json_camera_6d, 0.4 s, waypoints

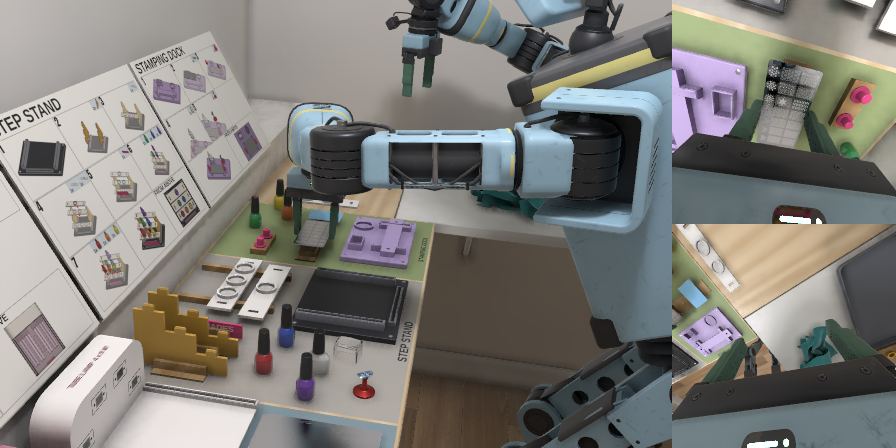R 188 -316 1674, -4 92 39, 47 -32 82, 110. L -42 12 1443, -5 91 41, -98 -12 14, 59. Base. Camera 622, 5 -92 -39
{"right": {"position": [0.188, -0.316, 1.674], "rotation": [-0.880, -0.221, 0.420, 0.473, -0.324, 0.820], "gripper": 0.110}, "left": {"position": [-0.042, 0.012, 1.443], "rotation": [-0.182, 0.393, -0.901, -0.982, -0.123, 0.144], "gripper": 0.059}, "base": [0.000, 0.000, 0.000]}

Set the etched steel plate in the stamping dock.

{"right": {"position": [0.188, -0.317, 1.674], "rotation": [-0.880, -0.221, 0.420, 0.473, -0.324, 0.820], "gripper": 0.110}, "left": {"position": [0.044, -0.007, 1.456], "rotation": [-0.181, 0.390, -0.903, -0.982, -0.113, 0.148], "gripper": 0.053}, "base": [0.000, 0.000, 0.000]}
